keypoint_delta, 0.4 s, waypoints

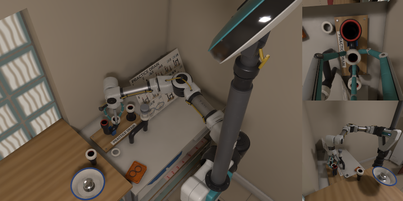R -204 1405 1015, 0 100 0, -22 0 97, 47, tips 0 -29 199, 29 11 199, -22 20 199. Base. Camera 1522, 0 77 64, 100 0 0

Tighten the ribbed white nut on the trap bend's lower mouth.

R498499500475500516525499485t500527492i460496488m521465487 B500500500
